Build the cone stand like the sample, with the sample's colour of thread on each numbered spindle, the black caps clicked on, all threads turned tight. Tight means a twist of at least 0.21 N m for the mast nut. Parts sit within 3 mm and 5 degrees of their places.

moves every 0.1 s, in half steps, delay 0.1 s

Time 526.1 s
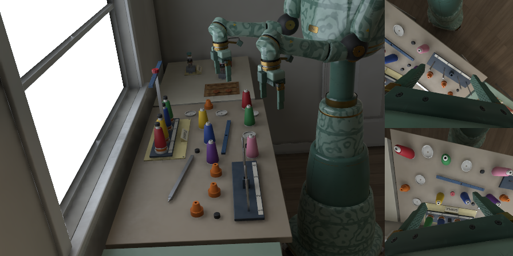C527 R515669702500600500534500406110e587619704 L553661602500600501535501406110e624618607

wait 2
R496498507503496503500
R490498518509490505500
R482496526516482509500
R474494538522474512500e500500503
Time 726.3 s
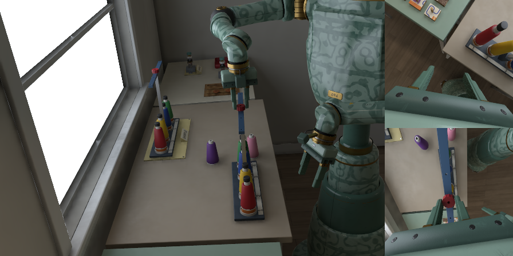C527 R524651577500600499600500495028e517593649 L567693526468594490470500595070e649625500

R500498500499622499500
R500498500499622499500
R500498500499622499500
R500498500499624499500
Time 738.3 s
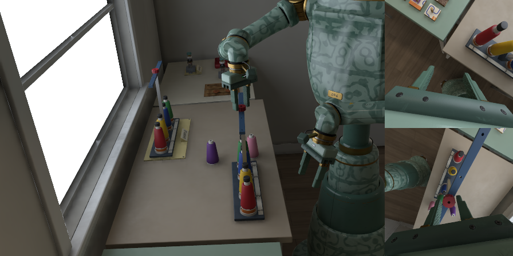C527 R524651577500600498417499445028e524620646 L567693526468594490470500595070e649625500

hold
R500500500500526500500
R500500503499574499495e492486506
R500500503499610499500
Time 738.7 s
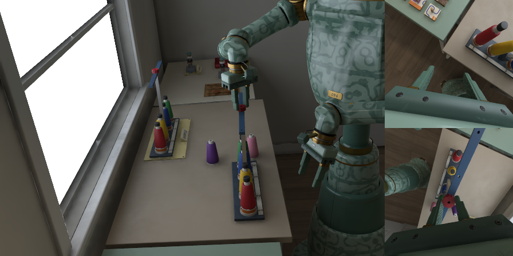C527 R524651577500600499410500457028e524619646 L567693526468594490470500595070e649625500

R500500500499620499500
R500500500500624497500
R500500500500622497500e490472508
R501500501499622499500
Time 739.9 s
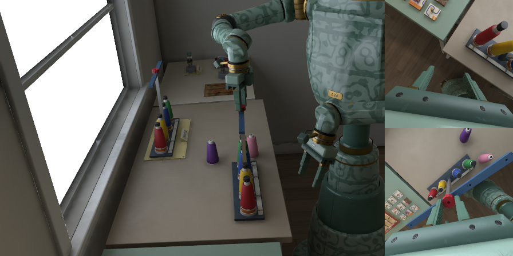C527 R524651577500600499558501581028e518600649 L567693526468594490470500595070e649625500

R499500501499624499500
R500500500499624499500
R500500500499624499500
R500500500499624499500
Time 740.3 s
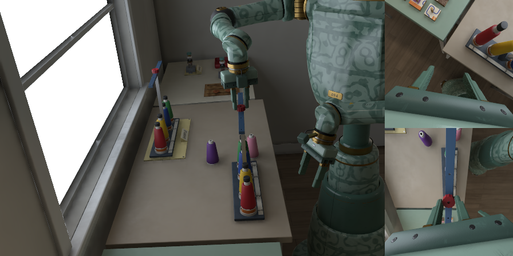C527 R524651577500600499600500507028e517594650 L567693526468594490470500595070e649625500

R501500501499624499500
R501500501499624499500
R500500500499622499500
R500498500497624497500
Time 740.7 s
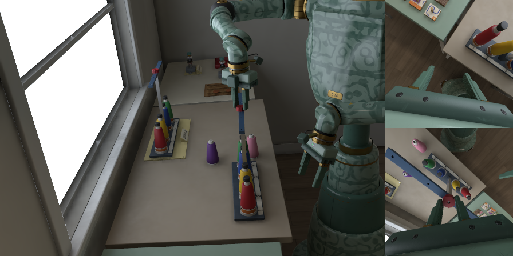C527 R524652577500600499568499427028e517587649 L567693526468594490470500595070e649625500

R500498500497622497500
R500498500497622497500
R500498500499624499500
R500498500499598499500
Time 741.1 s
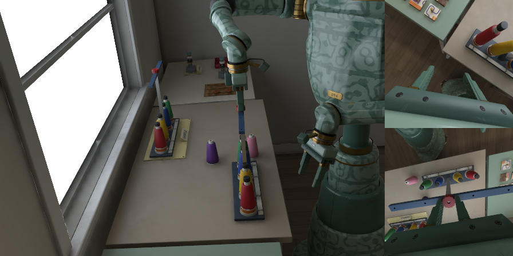C527 R524652577500600499486499401028e518581648 L567693526468594490470500595070e649625500

R500498500497548500500e500494503
hold
R499498501499502501500
hold
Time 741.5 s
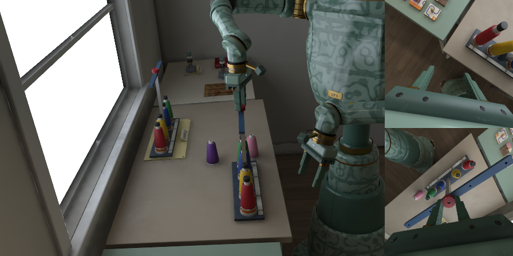C527 R524652577500600498455499411028e518578648 L567693526468594490470500595070e649624500

R500498500
hold
R500498500500500500515
hold
hold
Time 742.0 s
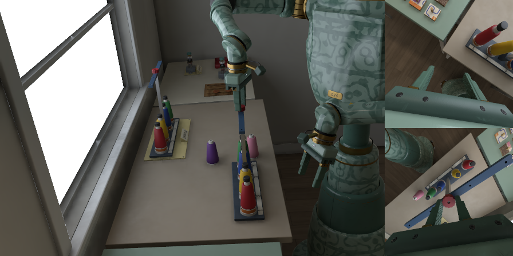C527 R524652577500600499455499411043e518578648 L567693526468594490470500595070e649624500

hold
R501500501500474500500
R501500501500426500500
R501500501500392503500
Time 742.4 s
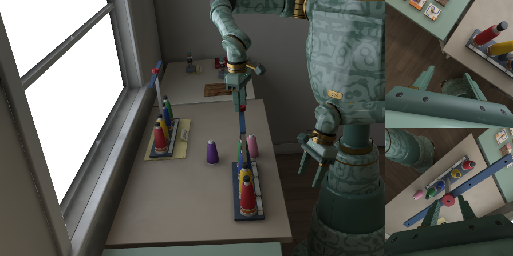C527 R524651577500600498460499408043e518579648 L567693526468594490470500595070e649624500

R500500500500382503500
R501500499501380501500
R500500500501378501500
R501500501500378503500
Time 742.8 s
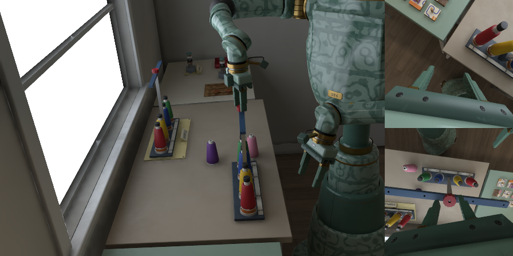C527 R524651577500600498539498408043e517585649 L567693526468594490470500595070e649624500

R501500501500380503500
R501500501501380501500
R500498500501380501500
R501498499501378501500
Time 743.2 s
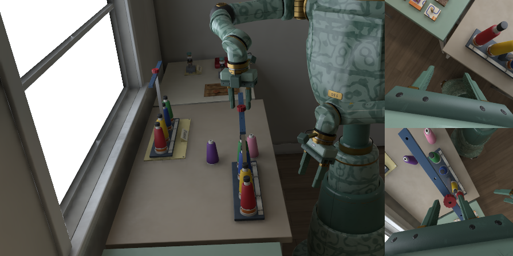C527 R524652577500600498596499471043e517591650 L567693526468594490470500595070e649624500

R503500500500380503500
R501500501500406503500
R501500501499450501500
R500500500500486500475
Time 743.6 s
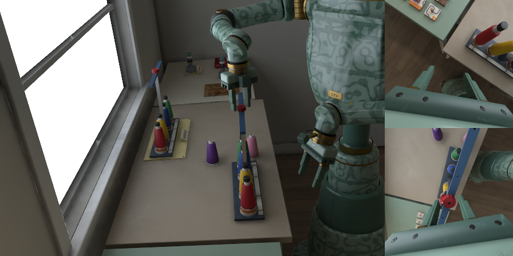C527 R524652577500600498587501550043e517596650 L567693526468594490470500595070e649624500

hold
hold
hold
R501498501500524500500
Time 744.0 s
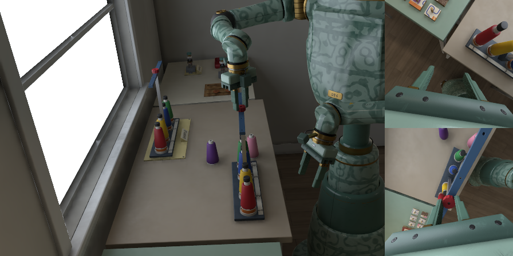C527 R524652577500600498583501555028e517597650 L567693526468594490470500595070e649624500

R501498501500566500500e499488501
R500498500499596499500
R500498500499606499500
R500498500499606499500
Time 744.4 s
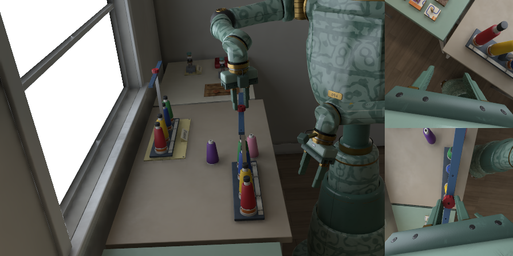C527 R524652577500600498598500519028e517594650 L567693526468594490470500595070e649625500

R500498500499606499500
R500498500499608499500
R500498500499606499500
R501498501499608499500
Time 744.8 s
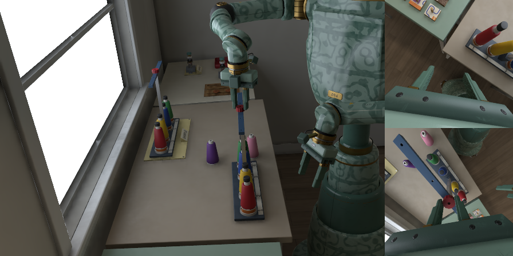C527 R524652577500600499584500445028e517589649 L567693526468594490470500595070e649625500

R501498501497608497500
R500498500497608497500
R500498500497608497500
R500498500499586499500
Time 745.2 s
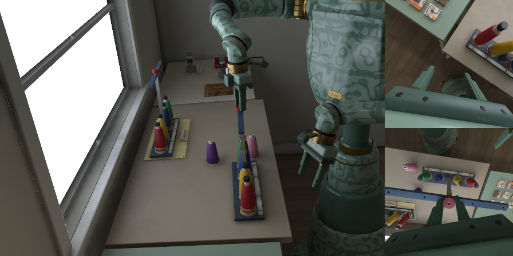C527 R524652577500600499522499402028e518583648 L567693526468594490470500595070e649625500

R500498500500546500500
R499498501
hold
hold
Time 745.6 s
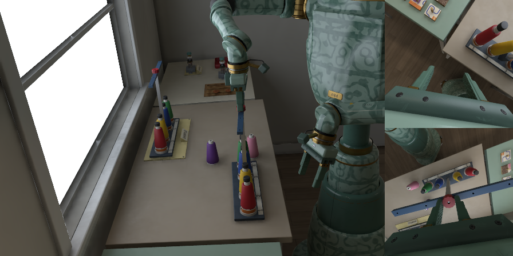C527 R524652577500600499484499401029e518580648 L567693526468594490470500595070e649625500

R499498501500512500500
R499498501500522500500
R499498501500520500500
hold
